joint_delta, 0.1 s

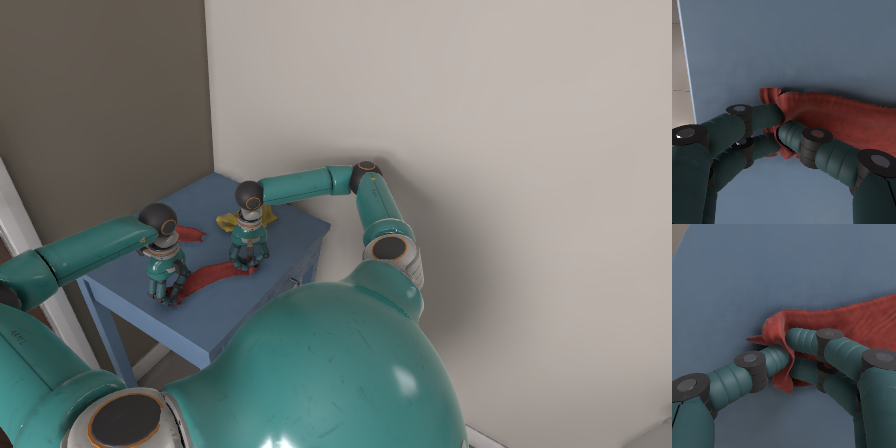R joints 99 67 -74 113 88 -83 8, 470 -176 812, 0 0 -100, 50 87 0, 0, tips 0 -5 138, 12 9 141, -12 10 141. L joints 105 42 -74 97 -94 87 8, 488 30 813, 0 -1 -100, 34 -94 1, 0, tips 0 5 139, 12 -9 142, -12 -9 142. Torso joints 388. Base. Camera -118 226 1530, 49 -63 -60, -70 -70 16

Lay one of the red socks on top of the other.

R498495497494499498500500t500504499i500495500m500495500 L501495499494499499499500t500493499i500507499m500507499 B500500500
